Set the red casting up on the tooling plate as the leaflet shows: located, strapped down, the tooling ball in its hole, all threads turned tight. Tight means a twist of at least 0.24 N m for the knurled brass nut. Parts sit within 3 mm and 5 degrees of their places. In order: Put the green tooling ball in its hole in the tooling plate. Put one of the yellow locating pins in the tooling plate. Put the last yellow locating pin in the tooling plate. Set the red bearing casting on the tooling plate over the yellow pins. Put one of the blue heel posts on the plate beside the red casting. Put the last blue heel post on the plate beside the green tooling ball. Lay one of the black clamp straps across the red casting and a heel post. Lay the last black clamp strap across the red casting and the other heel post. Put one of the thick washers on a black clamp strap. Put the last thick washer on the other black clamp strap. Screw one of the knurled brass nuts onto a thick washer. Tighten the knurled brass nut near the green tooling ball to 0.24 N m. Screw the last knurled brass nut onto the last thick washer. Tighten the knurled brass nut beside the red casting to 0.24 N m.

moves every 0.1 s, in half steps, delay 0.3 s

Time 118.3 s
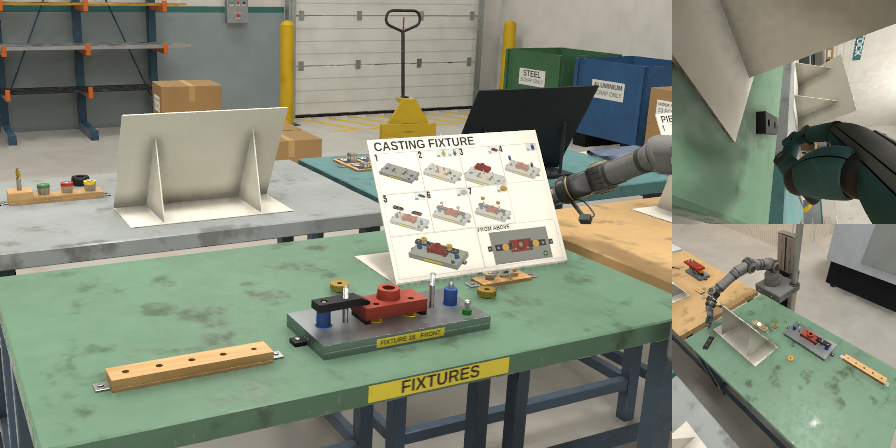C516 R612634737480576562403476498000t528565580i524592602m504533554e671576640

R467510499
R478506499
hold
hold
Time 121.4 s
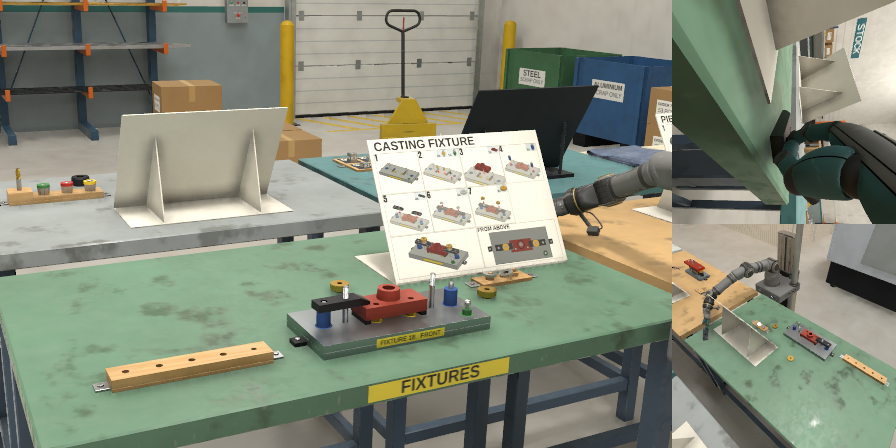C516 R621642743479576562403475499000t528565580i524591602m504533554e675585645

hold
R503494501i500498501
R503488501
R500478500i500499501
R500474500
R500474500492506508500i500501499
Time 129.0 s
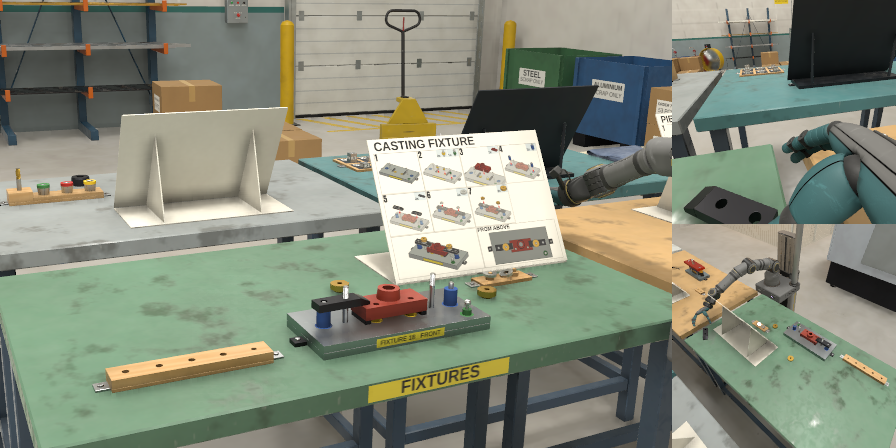C516 R614632742426566511510495599081t513492604i520587605m506588605e672577641

R464526498i500497500m500495500
R467524499t500508500m500498500
R470522502t500501500
R477516503m500499500
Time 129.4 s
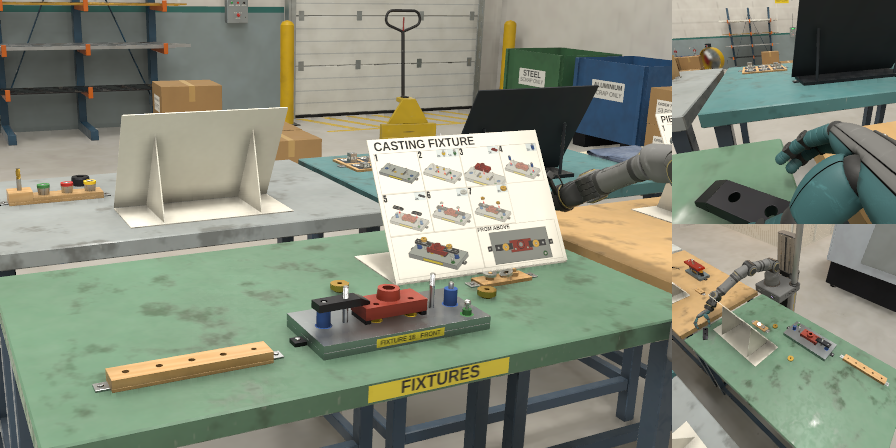C516 R609635741426566511510495599055t513505604i520572605m506573605e670581641

R481514502
R487508501
R492506501
R494502502
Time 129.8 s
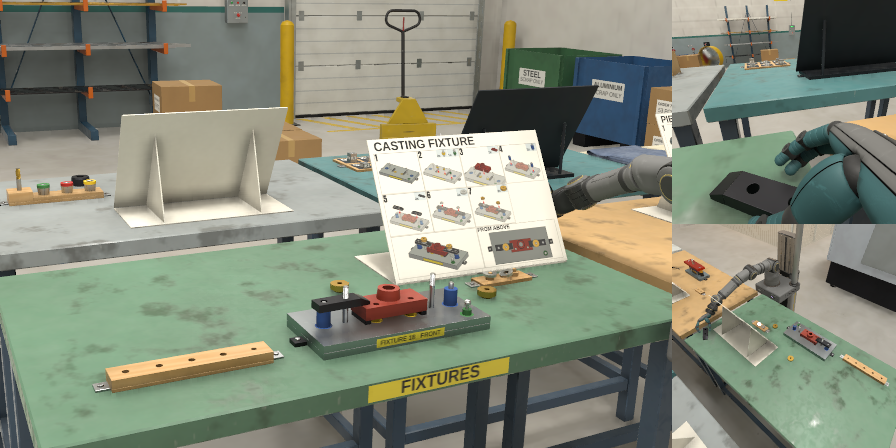C516 R604639741426566510510496599049t512509604i520571605m506571605e667588641

R498502501
hold
hold
hold
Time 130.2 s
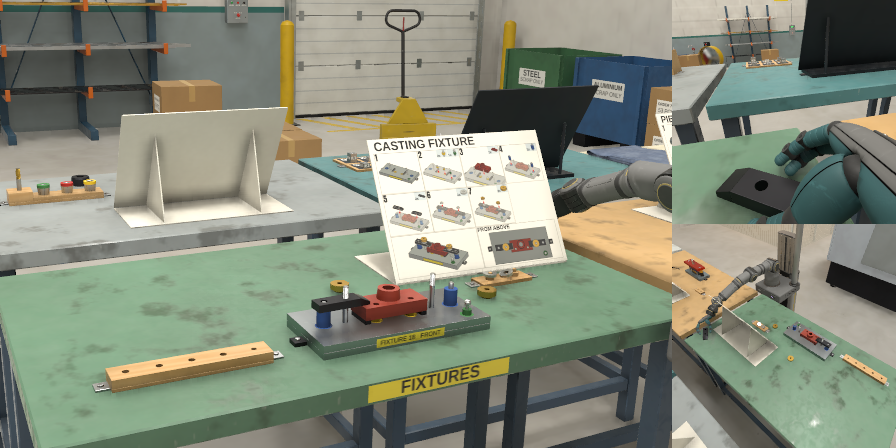C516 R602641741426566511511496599050t512508604i520571605m506571605e666591641

Rt500505500i500495500m500495500
hold
Rt500505500i500495500
Rt500504500i500495500m499495500
Rt500504500i500495500m499495500
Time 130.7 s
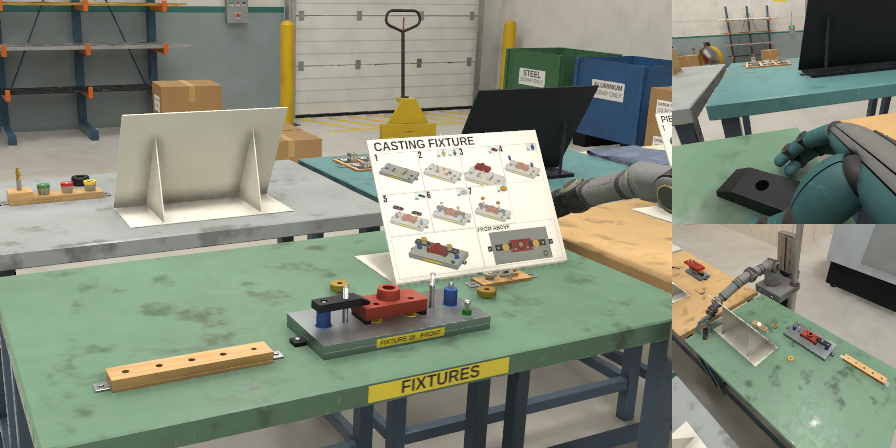C516 R602641741426566511511496599046t512510604i520568606m506569605e666591641

Rt500504500i500495500
Rt500504500i500494500m500495500
Rt500504500i500494500m500495500
Rt500504500i500494500m500495500
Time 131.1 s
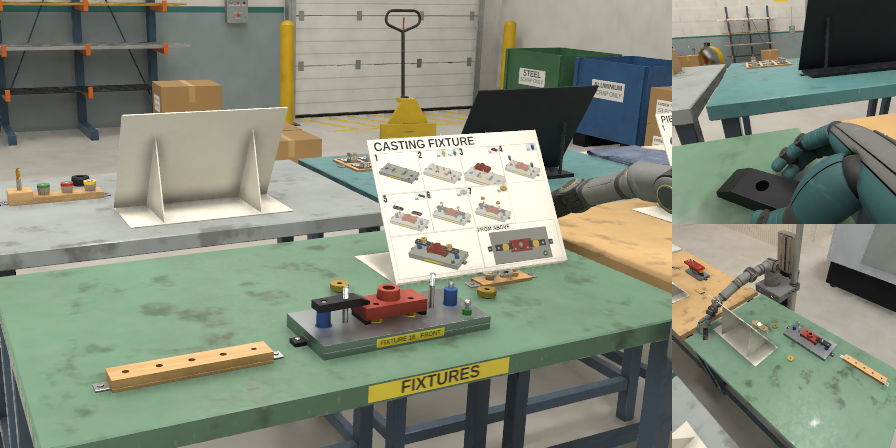C516 R602641741426566511511496599036t512515604i520562606m506564605e666591641

Rt500504500i500499500m499495500
Rt500499500m499495500
Rt500499500m500495500
Rt500504499i499496499m500498499
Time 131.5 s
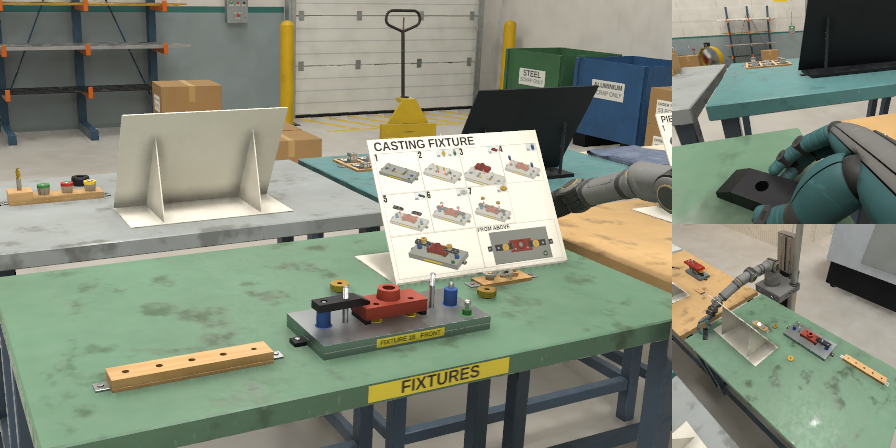C516 R602641741426566511511496599027t513519605i521558606m506559605e666591641

Rt501513497i499492498m499495498
Rt502520495i499489497m499492497
Rt502521494i499488497m499490497
R502500499i498491497m500490496
R500496500
R500492500
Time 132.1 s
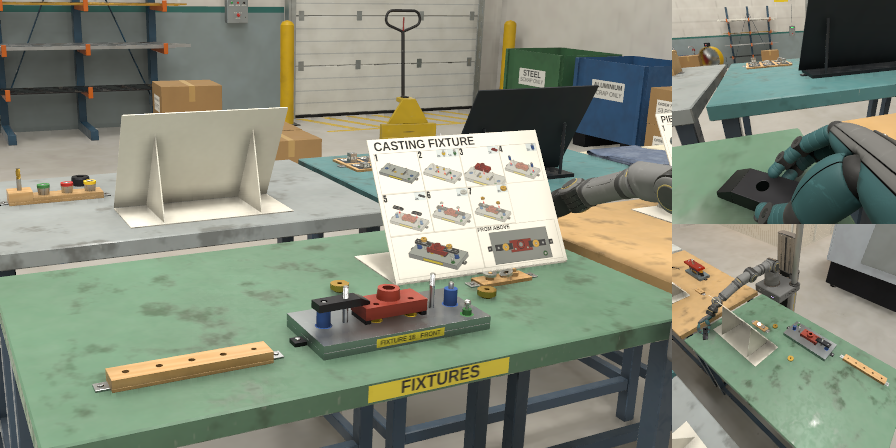C516 R602640741426566511511496599023t513521604i521555605m505558605e666591641

R502486499
R502480499t502513497i499494499m499493498
R502478499t502514496i499493498m499492497
R502482499t502517496m499491497
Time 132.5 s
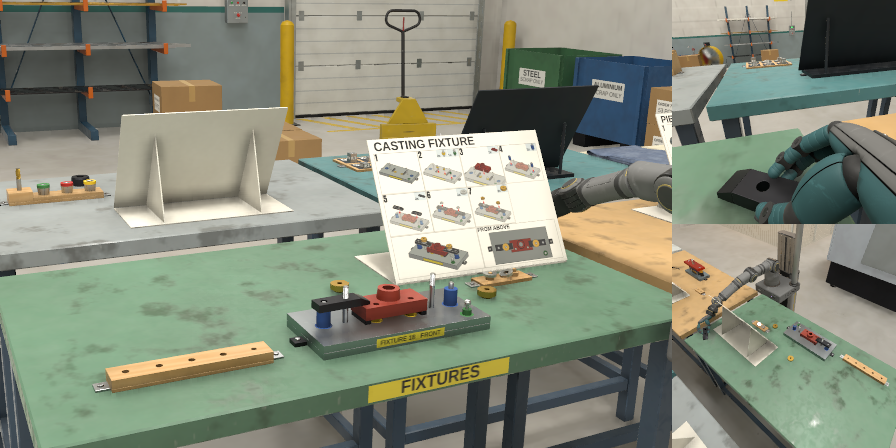C516 R602640741426566511511496599023t512521604i520554605m506558605e666591641

Rt502519494i499492497m500490496
Ri499491497m500489496
R503494501t502519494
hold
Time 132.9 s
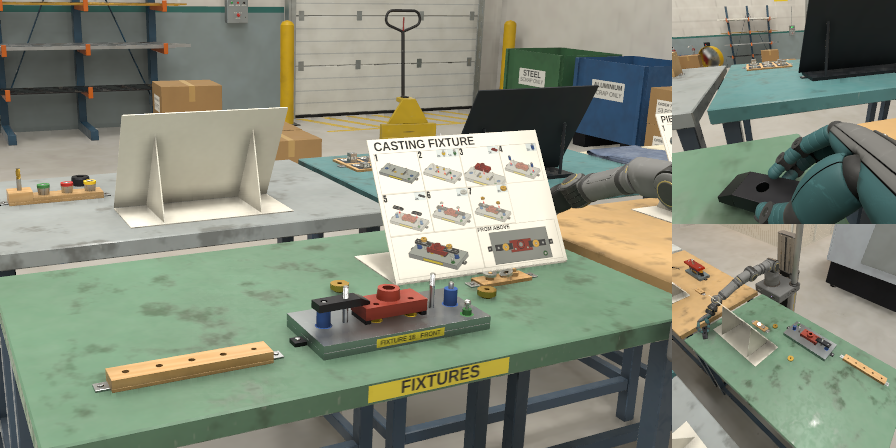C516 R602638741426566511511496599023t512521604i520554605m505558605e666589641

hold
R509496501
R516496502
R529494503
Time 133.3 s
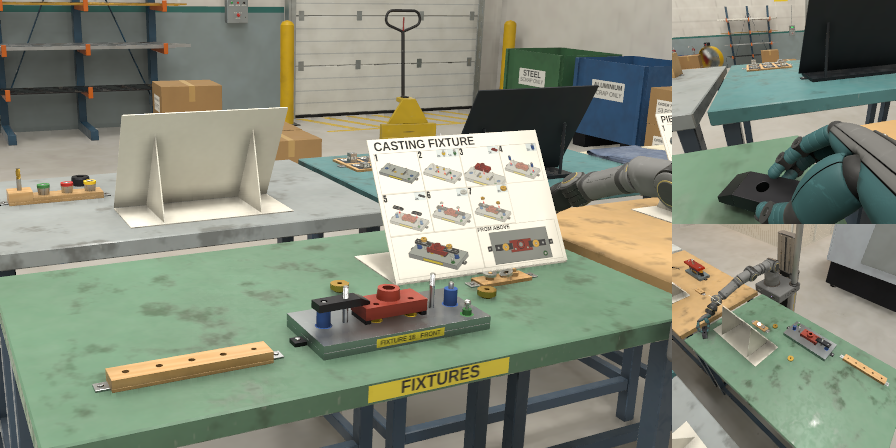C516 R602637741426566511511496599022t512521604i520554605m505558605e666589641

R538492503
R549488503500498500500e519464503
R556488500500496500500
R566484496501490502500
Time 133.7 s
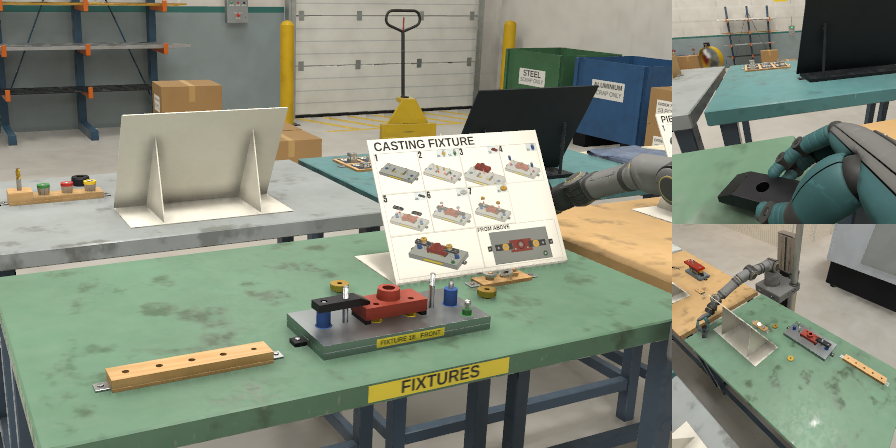C516 R605637742426566511511496599022t512521604i520554605m505558605e667587641

R574480490502486504500
R584474482502480504500
R589470473502478504500
R593468463501476502500
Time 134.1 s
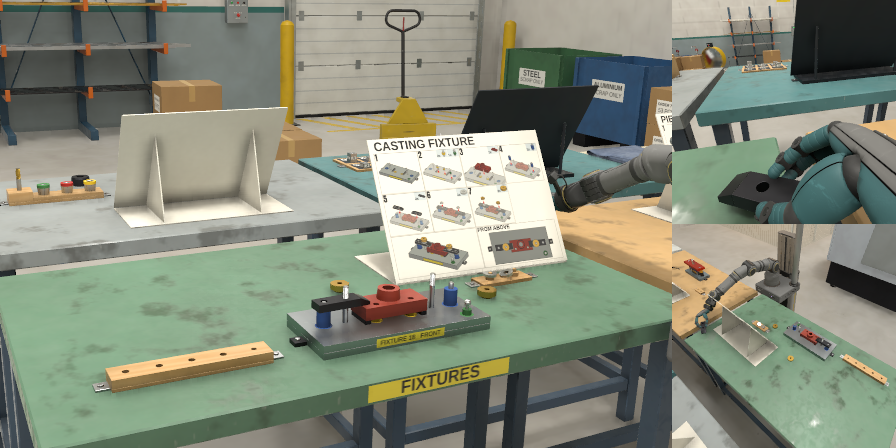C516 R614635742425566509508496600022t512521604i520554605m505558605e671581642

R593466454501476502500
R594464445501476502500
R593462439502476504500
R591462429500476504500
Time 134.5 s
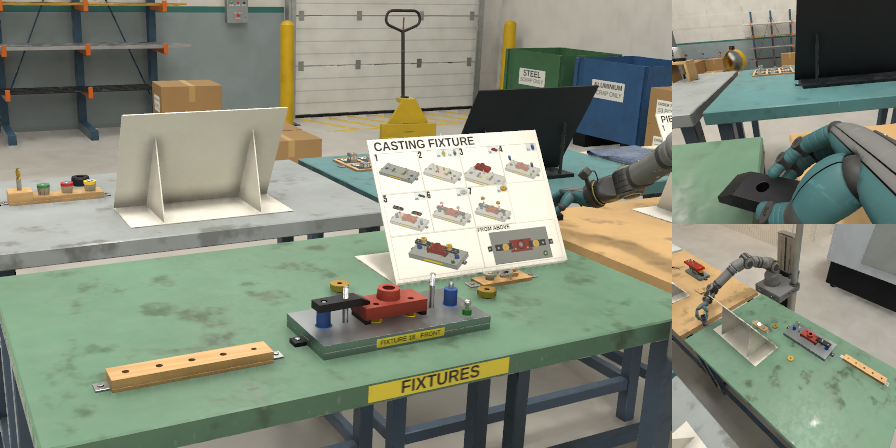C516 R628631737424564500496495600022t512521604i520554605m505558605e679572642

R593462422500476504500e541442468
R593464411499476503500
R594464404499476503500
R595464397499476503500
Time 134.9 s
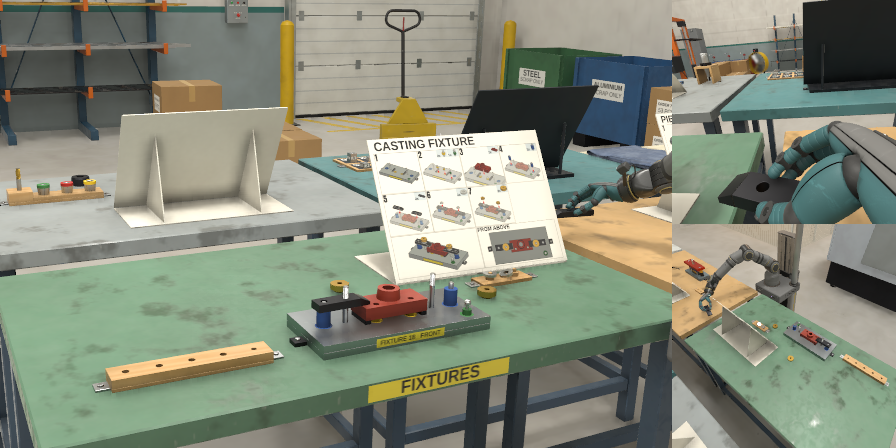C516 R643625727423563491483493598022t512521604i520554605m505558605e688561639

R595466392499476503500
R590470390499476503500
R587474392499478503500
R580478397497480503500
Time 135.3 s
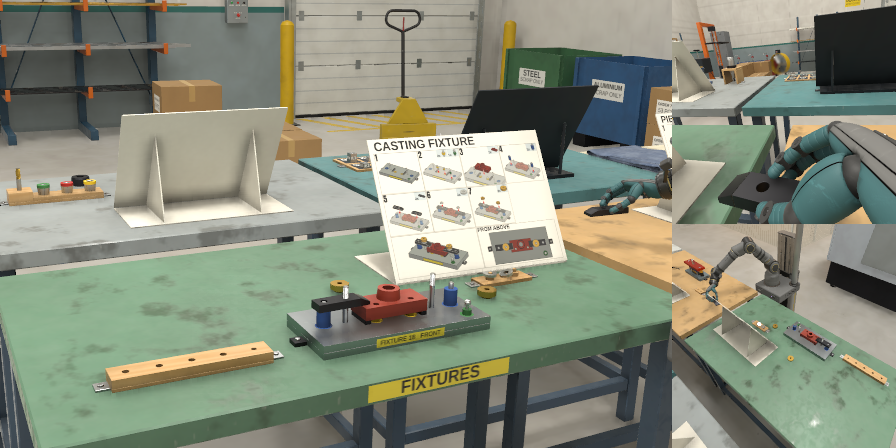C516 R658619711424562482471492595022t512521604i520554605m505558605e694552632

R574482403497482503500
R565484414497484503500
R558488421499486503500
R548490434
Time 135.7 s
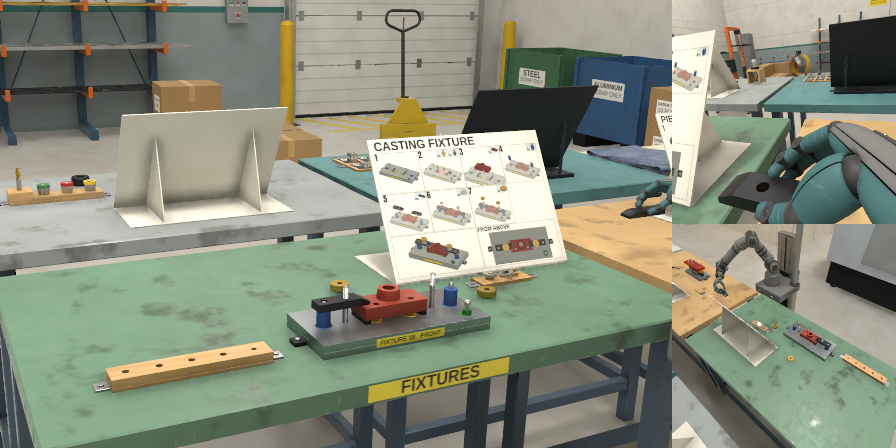C516 R671615694425561474461492592022t512521604i520554605m505558605e700545624

R541494443
R530496459
R522496471
R513498484t501519494
